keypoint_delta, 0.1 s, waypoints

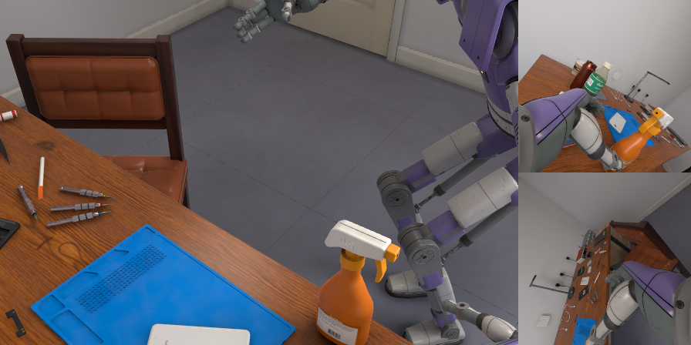R 5 491 1045, -44 16 -88, -79 41 46, 96, tips 15 -12 123, 21 106 124, 4 106 125, -13 107 122. L 217 614 418, -67 34 66, 70 1 71, 86, tips 15 3 125, 21 -97 126, 4 -97 125, -12 -98 122. Camera 748, 0 64 77, 100 0 0

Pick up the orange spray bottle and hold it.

R500500500 L496507501496499497503500503t500500500i500500500r500501500
